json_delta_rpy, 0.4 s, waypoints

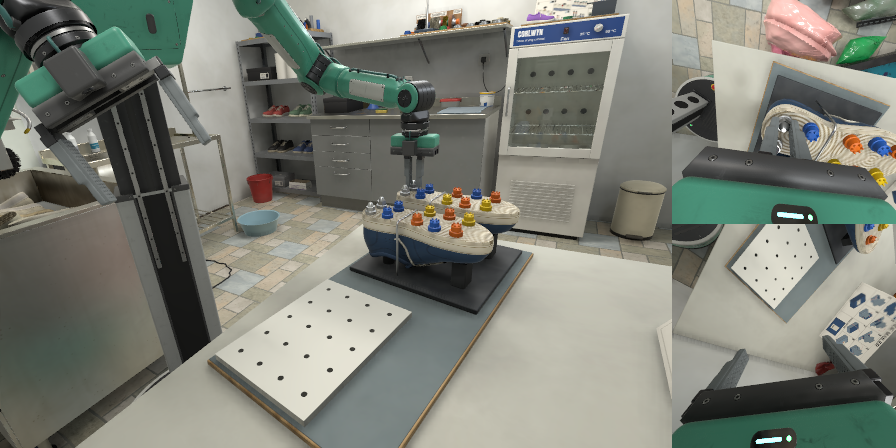R 517 13 365, 31 36 -88, 14 90 42, 110. L 245 601 170, 0 -1 -100, 86 51 -1, 16. Base. Camera 952 8 439, -82 42 -38, 48 88 -7

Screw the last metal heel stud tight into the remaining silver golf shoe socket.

{"right": {"position": {"x": 0.1, "y": -0.3, "z": 0.0}}, "left": {"position": {"x": 0.1, "y": 0.0, "z": -0.3}, "rotation": {"roll": 0.1, "pitch": -0.5, "yaw": -34.3}, "grip": 0.00}}
